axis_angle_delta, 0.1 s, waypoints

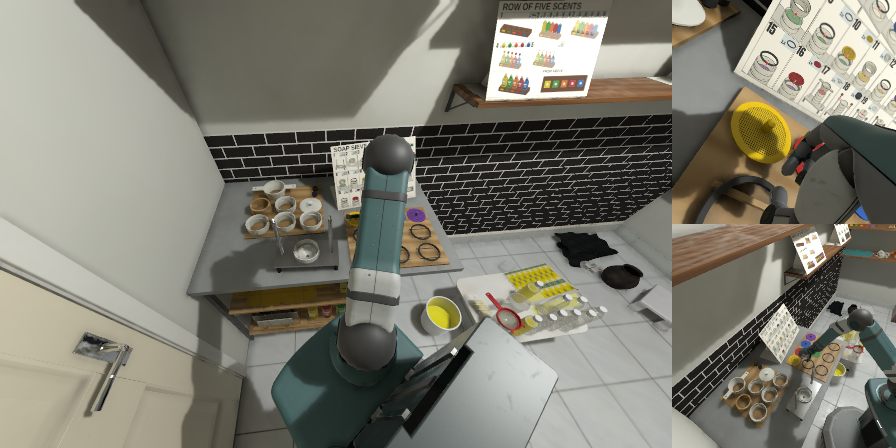R 428 -397 828, -5 6 -100, 66 -75 -8, 7, tips 18 31 106, 18 63 108, 6 44 74. Base. Head -39 49. Camera 0 123 1598, 51 -42 -75, -63 -77 0

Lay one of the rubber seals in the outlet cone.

position: 0.1 0.1 -1.8; rotation: -0.03 0.90 0.44 0.2; gripper: 0.8; thumb: 0.0 0.0 0.0; index: 0.0 0.0 -0.1; middle: 0.0 0.0 0.0
base: 0.1 0.0 0.0
head: 0.5 0.1
